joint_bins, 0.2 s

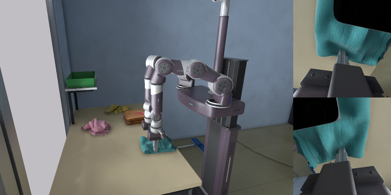R joints -24 69 -3 113 0 1 -64, 378 -45 22, 0 0 -100, 100 -3 0, 0. L joints -18 59 14 106 0 -1 -73, 380 86 20, 1 0 -100, -100 2 -1, 0. Torso joints 799. Base. Camera 688 967 639, -26 -92 -30, -96 27 0

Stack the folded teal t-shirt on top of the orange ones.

124 125 132 137 127 117 131 0 124 124 133 136 130 118 130 0 128 128 128 128
